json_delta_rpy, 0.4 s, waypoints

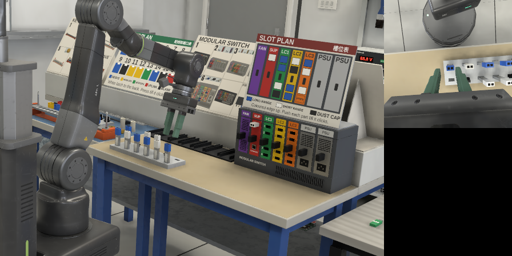R 424 -120 114, -29 6 -95, 21 98 0, 30. Base. Camera -1108 -1046 574, 85 47 -24, 50 -86 7

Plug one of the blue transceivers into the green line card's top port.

{"arm": {"position": {"x": -2.3, "y": 6.1, "z": -44.5}, "rotation": {"roll": 0.7, "pitch": 2.3, "yaw": 0.0}}, "base": {"forward": 0.1, "left": 0.0, "turn_left": 0.0}}
